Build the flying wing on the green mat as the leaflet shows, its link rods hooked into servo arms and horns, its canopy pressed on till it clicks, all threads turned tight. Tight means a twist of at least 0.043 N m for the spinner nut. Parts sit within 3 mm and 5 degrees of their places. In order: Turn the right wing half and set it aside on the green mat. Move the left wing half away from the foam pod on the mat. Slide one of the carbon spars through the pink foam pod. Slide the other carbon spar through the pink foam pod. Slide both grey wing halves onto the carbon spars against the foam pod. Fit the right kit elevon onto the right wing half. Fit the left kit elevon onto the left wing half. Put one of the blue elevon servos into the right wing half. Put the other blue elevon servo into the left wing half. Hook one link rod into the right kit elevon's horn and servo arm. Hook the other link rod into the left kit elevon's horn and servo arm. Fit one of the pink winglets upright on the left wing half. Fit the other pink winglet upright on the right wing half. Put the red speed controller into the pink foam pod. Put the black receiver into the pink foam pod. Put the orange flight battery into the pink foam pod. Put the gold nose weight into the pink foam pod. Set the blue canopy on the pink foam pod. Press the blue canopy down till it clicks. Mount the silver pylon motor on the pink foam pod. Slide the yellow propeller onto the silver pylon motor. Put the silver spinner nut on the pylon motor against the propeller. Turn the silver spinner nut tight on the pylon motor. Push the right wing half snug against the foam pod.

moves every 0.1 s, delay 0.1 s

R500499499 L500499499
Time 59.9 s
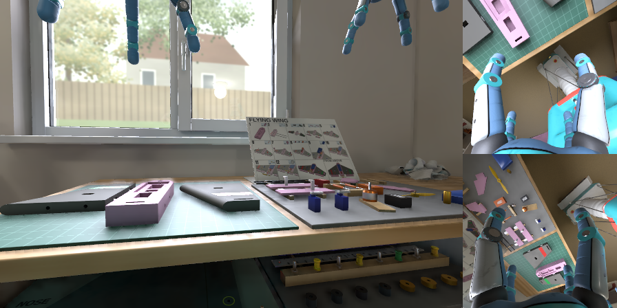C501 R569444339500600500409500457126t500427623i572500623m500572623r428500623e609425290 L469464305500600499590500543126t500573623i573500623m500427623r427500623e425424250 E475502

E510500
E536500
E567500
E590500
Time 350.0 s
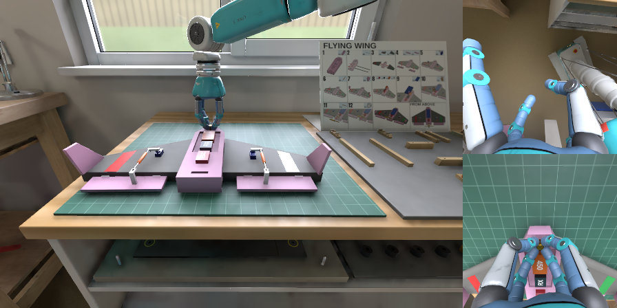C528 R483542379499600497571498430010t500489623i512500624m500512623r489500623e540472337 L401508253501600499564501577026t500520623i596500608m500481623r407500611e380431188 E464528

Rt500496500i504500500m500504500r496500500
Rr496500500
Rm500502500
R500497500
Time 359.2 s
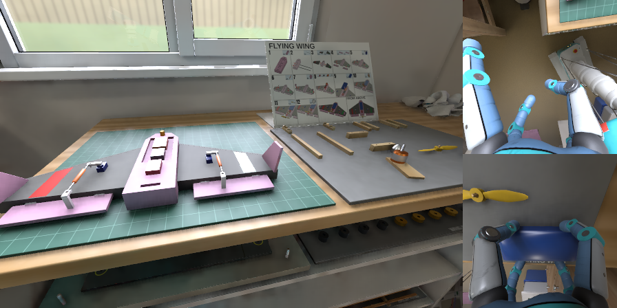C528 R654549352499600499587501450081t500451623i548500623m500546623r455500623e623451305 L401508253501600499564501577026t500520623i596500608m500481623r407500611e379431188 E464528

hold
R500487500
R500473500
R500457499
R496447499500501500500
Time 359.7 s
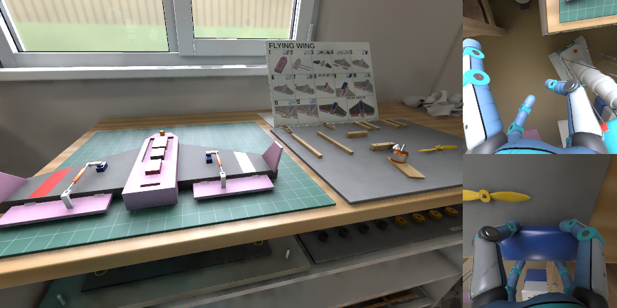C528 R654544352499600499586501450081t500451623i548500623m500546623r455500623e625449301 L401508253501600499564501577026t500520623i596500608m500481623r407500611e379431188 E464528

R482447500500505500500
R464455500500508500500e501477474
R449472500500512500500
R440487500501514500500
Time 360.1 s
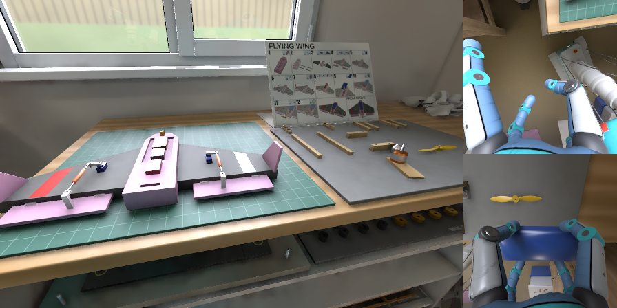C528 R646523352499600499583501444081t500451623i548500623m500546623r455500623e627440289 L401508253501600499564501577026t500520623i596500608m500481623r407500611e379431188 E464528

R436496501501515500500
R435498500501516500500
R435499499500516501500
R435499500500515501500e498503511
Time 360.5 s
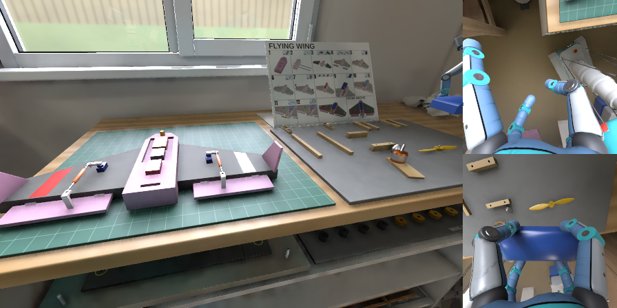C528 R619520352500600501569500428081t500451623i548500623m500546623r455500623e626434286 L401508253501600499564501577026t500520623i596500608m500481623r407500611e379431188 E464528

R435499500500515501500e498508516
R436499500501516500500
R436499499501516500500
R436499499500516501500
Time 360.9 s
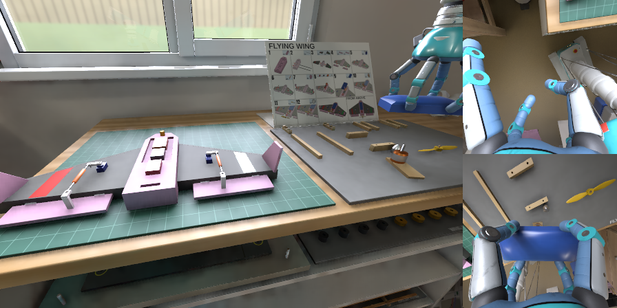C528 R591520351500600501551501414081t500451623i548500623m500546623r455500623e624437293 L401508253501600499564501577026t500520623i596500608m500481623r407500611e379431188 E464528

R436499499500516501500
R436499500501516500500
R435498500501516500500
R436498500500516501500
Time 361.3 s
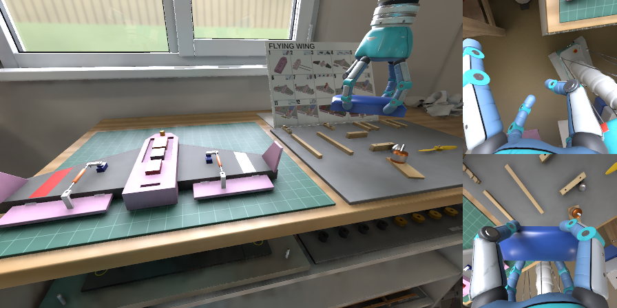C528 R563520351501600502530502405081t500451623i548500623m500546623r455500623e619446308 L401508253501600499564501577026t500520623i596500608m500481623r407500611e379431188 E464528

R436499500500516501500e463528543
R436499499501516500500
R436499499501515500500
R436499499500515501500
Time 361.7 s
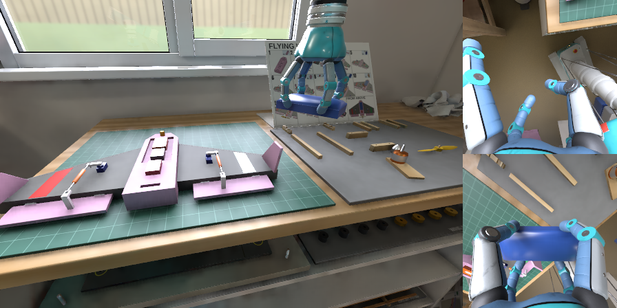C528 R535520350502600503507503400081t500451623i548500623m500546623r455500623e603459327 L401508253501600499564501577026t500520623i596500608m500481623r407500611e379431188 E464528

R436499499500516501500
R436499499501516500500
R436499499501515500500
R436499499500515500500i494499500m501496500r504499499
